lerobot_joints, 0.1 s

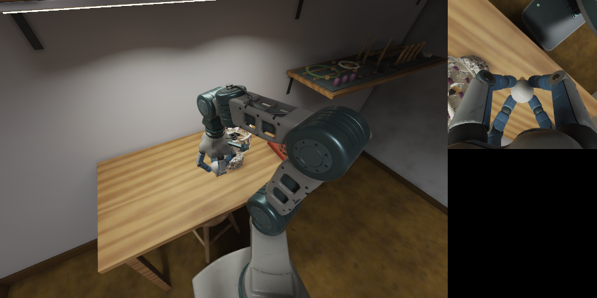R joints 24 -49 -17 125 0 72 -69, 434 31 182, 1 0 -100, -5 100 0, 38, tips 0 -28 156, 28 0 157, 0 28 157, -28 0 157. Torso joints 524. Base. Head -18 45. Camera 17 138 698, 67 -22 -71, -31 -95 0
{"j1.pos": 24.4, "j2.pos": -48.7, "j3.pos": -16.8, "j4.pos": 124.6, "j5.pos": 0.3, "j6.pos": 71.7, "j7.pos": -68.8, "grip.pos": 23, "thumb_x.pos": 0.0, "thumb_y.pos": -28.1, "thumb_z.pos": 156.1, "index_x.pos": 28.1, "index_y.pos": 0.0, "index_z.pos": 156.6, "middle_x.pos": 0.0, "middle_y.pos": 28.4, "middle_z.pos": 157.0, "ring_x.pos": -28.5, "ring_y.pos": 0.0, "ring_z.pos": 156.8, "t1.pos": 523.7, "forward.pos": 0.0, "left.pos": 0.0, "turn_left.pos": 0.0, "pan.pos": -17.9, "tilt.pos": 45.0}

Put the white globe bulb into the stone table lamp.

{"j1.pos": 26.7, "j2.pos": -47.0, "j3.pos": -14.4, "j4.pos": 111.6, "j5.pos": -2.9, "j6.pos": 82.8, "j7.pos": -81.9, "grip.pos": 14, "thumb_x.pos": 0.0, "thumb_y.pos": -10.1, "thumb_z.pos": 148.1, "index_x.pos": -1.5, "index_y.pos": 0.0, "index_z.pos": 141.0, "middle_x.pos": 0.0, "middle_y.pos": -2.1, "middle_z.pos": 140.5, "ring_x.pos": 1.0, "ring_y.pos": 0.0, "ring_z.pos": 141.3, "t1.pos": 523.7, "forward.pos": 0.0, "left.pos": 0.0, "turn_left.pos": 0.0, "pan.pos": -17.9, "tilt.pos": 45.0}
